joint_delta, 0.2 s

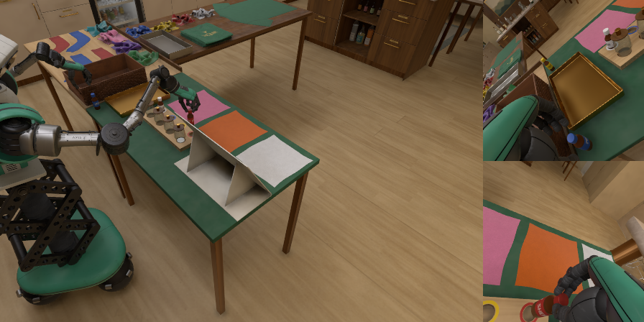R joints 80 31 -54 72 37 -87 52, 687 -239 985, -1 0 -100, 91 -41 -1, 11, tips 15 35 125, 23 59 125, 6 63 126, -10 42 56, -22 42 51. L joints 15 62 8 142 56 -95 41, 404 271 992, 0 1 -100, -100 0 0, 41, tips 15 -19 124, 21 -75 125, 4 -75 125, -12 -76 122, -27 -78 110. Torso joints 232. Base. Camera 67 -1270 1792, 49 53 -69, 75 -67 2

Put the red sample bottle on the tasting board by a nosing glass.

R467506496507486528514490t501514495i499494498m500490496r500500500l501499500 L498500502500500500499501t501501500i500501500m500500500r500500500l500500500 B500500500
